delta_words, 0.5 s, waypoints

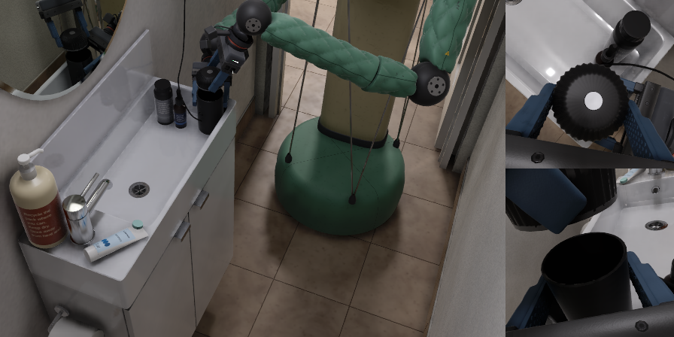R -81 1146 1303, -3 21 -98, -100 0 3, 72. L -74 1063 1303, -50 86 -8, -15 0 99, 71. Camera 1247, 2 73 68, 100 -3 0

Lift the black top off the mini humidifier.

R up 1 open 23 L right 58 near 52 ccw 6 tipright 3 close 10
